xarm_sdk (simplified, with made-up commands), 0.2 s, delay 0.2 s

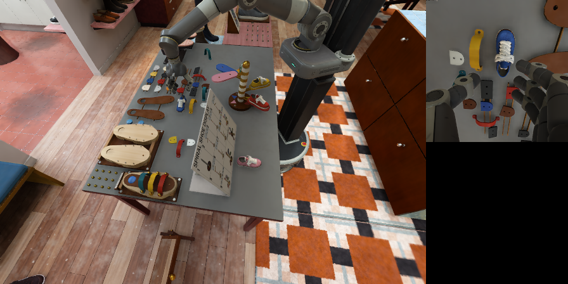R 782 -118 135, -5 1 -100, 91 -41 -5, 59, tips 0 -42 176, 30 40 178, 0 40 178, -30 40 178. Base. Camera 818 771 858, -13 -53 -84, -96 27 -1
arm.set_servo_cartesian([781.8, -117.8, 134.7, -177.1, 0.4, 65.6])
arm.set_gripper_position(330)
arm.move_thumb(0.0, -42.1, 176.0)
arm.move_index(30.3, 40.1, 178.1)
arm.move_middle(0.0, 40.2, 177.9)
arm.move_ring(-30.3, 40.1, 177.9)
base.move(0.0, 0.0, 0.0)

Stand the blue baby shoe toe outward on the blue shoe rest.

arm.set_servo_cartesian([774.7, -106.9, 129.2, -176.7, 1.2, 65.8])
arm.set_gripper_position(333)
arm.move_thumb(0.0, -42.6, 176.0)
arm.move_index(30.3, 40.0, 178.2)
arm.move_middle(0.0, 40.5, 177.9)
arm.move_ring(-30.3, 40.5, 178.0)
base.move(13.9, 0.0, 0.3)
